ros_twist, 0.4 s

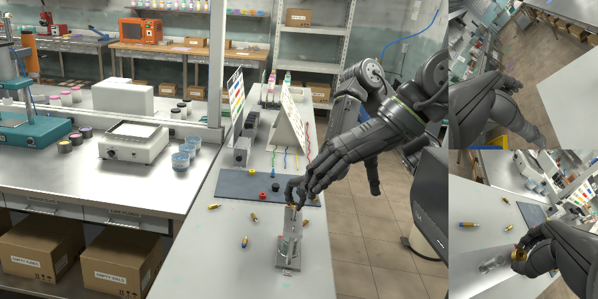R 450 -135 144, 0 0 -100, 53 -85 0, 19, tips 13 24 104, 20 56 105, 5 55 105, -8 35 47, -18 35 43. L 486 301 455, 0 0 -100, -100 0 0, 81, tips 13 10 103, 18 -89 104, 3 -90 105, -11 -90 102, -24 -88 86. Base. Camera 665 771 719, 0 -91 -41, -100 -3 5

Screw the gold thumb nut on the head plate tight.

right_twist: {linear: {x: -0.001, y: 0.003, z: -0.002}, angular: {x: 0.02, y: 0.01, z: 1.75}}
right_gripper: {position: 0.025}
right_thumb: {thumb_x: -0.001, thumb_y: -0.013, thumb_z: 0.002}
right_index: {index_x: 0.000, index_y: 0.010, index_z: 0.001}
right_middle: {middle_x: 0.000, middle_y: 0.011, middle_z: 0.001}
right_ring: {ring_x: 0.000, ring_y: 0.000, ring_z: 0.000}
right_little: {little_x: -0.001, little_y: -0.003, little_z: 0.003}
left_twist: {linear: {x: 0.000, y: 0.001, z: 0.000}, angular: {x: 0.00, y: 0.00, z: 0.00}}
left_gripper: {position: 0.081}
left_thumb: {thumb_x: 0.000, thumb_y: 0.000, thumb_z: 0.000}
left_index: {index_x: 0.000, index_y: 0.000, index_z: 0.000}
left_middle: {middle_x: 0.000, middle_y: 0.000, middle_z: 0.000}
left_ring: {ring_x: 0.000, ring_y: 0.000, ring_z: 0.000}
left_little: {little_x: 0.000, little_y: 0.000, little_z: 0.000}
cmd_vel: {linear: {x: 0.000, y: 0.000}, angular: {z: 0.000}}
